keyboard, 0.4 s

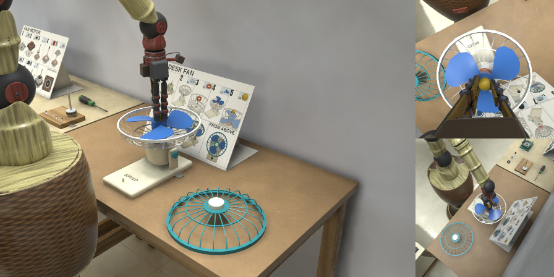R -162 570 1325, 0 100 0, -45 0 89, 28. Camera 779, 0 45 89, 100 0 0

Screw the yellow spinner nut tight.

> e47 x11
